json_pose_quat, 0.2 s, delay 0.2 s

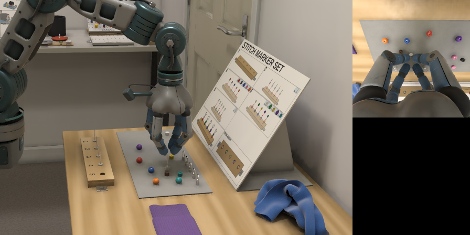R 518 -279 66, 0 0 -100, 73 68 0, 16, tips 0 -17 158, 18 0 158, 0 18 158, -17 0 158. Base. Camera 204 -1452 580, 26 90 -34, 97 -26 4
{"arm": {"position": [0.518, -0.279, 0.066], "rotation": [0.001, 0.397, 0.918, 0.000], "gripper": 0.016, "thumb": [0.000, -0.017, 0.158], "index": [0.018, 0.000, 0.158], "middle": [0.000, 0.018, 0.158], "ring": [-0.017, 0.000, 0.158]}, "base": [0.000, 0.000, 0.000]}

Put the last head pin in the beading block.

{"arm": {"position": [0.519, -0.280, 0.045], "middle": [0.000, 0.019, 0.158]}}
